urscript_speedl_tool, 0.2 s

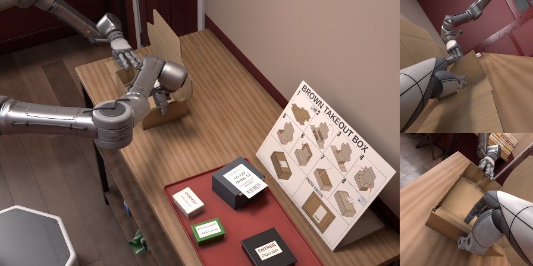R -143 1272 1412, 3 100 -6, -42 6 91, 18, tips 15 28 133, 17 78 135, 7 47 77, -11 44 68. L -295 1331 1673, 21 81 -54, -42 58 70, 59, tips 26 -88 116, 37 -157 102, 6 -170 105, -27 -157 104. Base. Camera 1333, -1 70 71, 100 1 0

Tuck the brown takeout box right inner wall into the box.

speedl(in_tool([-0.001, -0.001, 0.001, 0.03, -0.01, 0.00]), a=5) # right
rq_move(248) # right
set_thumb([0.005, 0.012, 0.000]) # right
set_index([0.000, 0.000, 0.000]) # right
set_middle([0.000, 0.000, 0.000]) # right
set_ring([0.000, 0.000, 0.000]) # right
speedl(in_tool([0.002, 0.001, 0.001, -0.02, 0.01, -0.01]), a=5) # left
rq_move(111) # left
set_thumb([0.000, 0.000, 0.000]) # left
set_index([0.000, 0.000, 0.000]) # left
set_middle([0.000, 0.000, 0.000]) # left
set_ring([0.006, -0.013, -0.017]) # left
set_base([0.000, 0.000, 0.00])
